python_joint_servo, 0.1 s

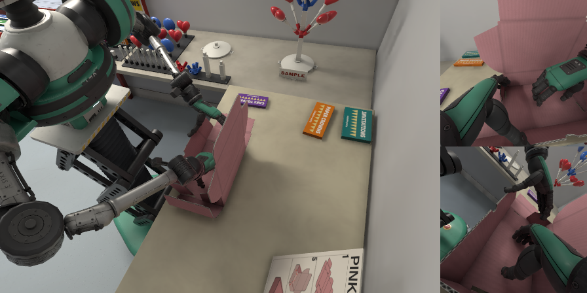R joints 71 36 -104 98 -93 33 144, 381 5 17, 5 0 -100, -2 100 0, 68, tips 15 7 125, 21 92 125, 4 89 125, -13 91 122, -28 92 108. L joints -22 48 -19 131 8 -37 75, 352 128 62, 16 -56 -82, -98 -19 -6, 96, tips 18 33 110, 21 -119 115, 6 -119 116, -14 -122 112, -28 -116 93. Torso joints 309. Base. Camera 670 -374 773, -30 53 -79, 92 37 -11
right.servo_j([1.247, 0.627, -1.809, 1.718, -1.628, 0.581, 2.509])
right.gripper.move(0.068)
right.move_thumb(0.015, 0.007, 0.125)
right.move_index(0.021, 0.092, 0.125)
right.move_middle(0.004, 0.089, 0.125)
right.move_ring(-0.013, 0.091, 0.122)
right.move_little(-0.028, 0.092, 0.108)
left.servo_j([-0.384, 0.843, -0.339, 2.292, 0.133, -0.645, 1.313])
left.gripper.move(0.096)
left.move_thumb(0.018, 0.033, 0.110)
left.move_index(0.021, -0.119, 0.115)
left.move_middle(0.006, -0.119, 0.116)
left.move_ring(-0.014, -0.122, 0.112)
left.move_little(-0.028, -0.116, 0.093)
torso.move(0.309)
base.move(0.000, 0.000, 0.000)

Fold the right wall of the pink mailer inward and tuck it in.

right.servo_j([1.223, 0.624, -1.809, 1.693, -1.604, 0.568, 2.465])
right.gripper.move(0.072)
right.move_thumb(0.015, 0.005, 0.125)
right.move_middle(0.004, 0.092, 0.125)
right.move_little(-0.028, 0.093, 0.108)
left.servo_j([-0.347, 0.861, -0.344, 2.278, 0.180, -0.652, 1.307])
left.move_thumb(0.016, 0.026, 0.114)
left.move_middle(0.004, -0.120, 0.116)
left.move_ring(-0.013, -0.117, 0.116)
left.move_little(-0.029, -0.114, 0.095)
